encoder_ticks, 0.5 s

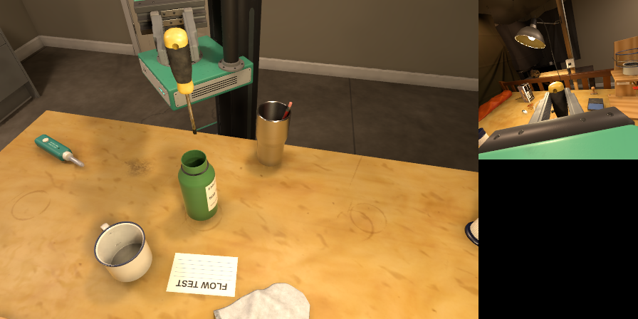R joints -69 -30 41 104 -1 -17 1, 269 561 1106, 34 93 -12, 94 -34 -3, 32. Torso joints 388. Camera 410 950 1300, -37 -59 -72, -84 54 -1
1265,1706,2512,3228,2032,1850,2061,32,388

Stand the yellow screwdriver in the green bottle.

1293,1771,2540,3173,1979,1753,2020,1,388
